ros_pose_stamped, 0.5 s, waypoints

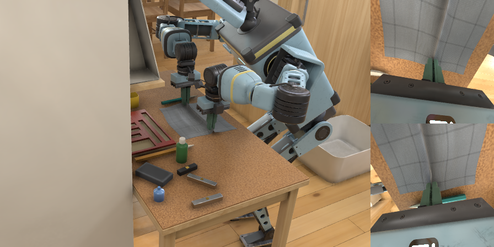R 414 42 25, -2 8 -100, 97 22 0, 3. L 374 250 25, 0 -7 -100, -98 -22 1, 2. Base. Camera 844 1503 796, -25 -83 -50, -96 26 4
right_pose: {position: {x: 0.4142, y: 0.0423, z: 0.0247}, orientation: {x: -0.623, y: -0.781, z: -0.023, w: 0.031}}
right_gripper: {position: 0.0026}
left_pose: {position: {x: 0.3739, y: 0.2500, z: 0.0252}, orientation: {x: 0.780, y: -0.625, z: 0.025, w: 0.028}}
left_gripper: {position: 0.0023}
base: {forward: 0.0000, left: 0.0000, turn_left: 0.000}

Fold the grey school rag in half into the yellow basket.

right_pose: {position: {x: 0.4142, y: 0.0423, z: 0.0847}, orientation: {x: -0.625, y: -0.780, z: -0.022, w: 0.030}}
right_gripper: {position: 0.0000}
left_pose: {position: {x: 0.3739, y: 0.2500, z: 0.0852}, orientation: {x: 0.779, y: -0.626, z: 0.027, w: 0.027}}
left_gripper: {position: 0.0000}
base: {forward: -0.0001, left: -0.0001, turn_left: 0.000}
